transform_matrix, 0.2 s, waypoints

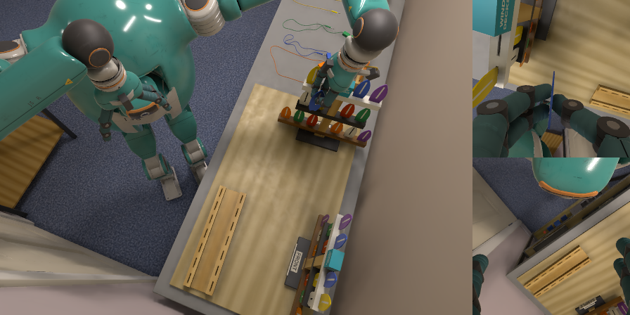R 263 -16 380, 0 0 -100, -19 98 0, 126, tips 0 -75 146, 12 74 147, -12 74 147. L 360 413 334, -12 -14 -98, 87 -49 -4, 0, tips 0 7 145, 12 -6 147, -12 -7 146. Base. Camera 664 57 985, -34 15 -93, 41 91 -1
right matrix: -0.982 -0.191 -0.002 0.263 -0.191 0.982 0.001 -0.016 0.002 0.001 -1.000 0.380; gripper: 0.126; thumb: 0.000 -0.075 0.146; index: 0.012 0.074 0.147; middle: -0.012 0.074 0.147
left matrix: 0.471 0.874 -0.122 0.360 0.863 -0.485 -0.139 0.413 -0.181 -0.039 -0.983 0.334; gripper: 0.000; thumb: 0.000 0.007 0.145; index: 0.012 -0.006 0.147; middle: -0.012 -0.007 0.146
base: 0.000 0.000 0.000

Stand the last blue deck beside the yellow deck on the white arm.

right matrix: -0.982 -0.191 -0.002 0.263 -0.191 0.982 0.000 -0.016 0.002 0.000 -1.000 0.380
left matrix: 0.616 0.773 -0.150 0.334 0.767 -0.632 -0.108 0.462 -0.178 -0.049 -0.983 0.352; thumb: 0.000 -0.005 0.139; index: 0.012 0.004 0.142; middle: -0.012 0.001 0.143
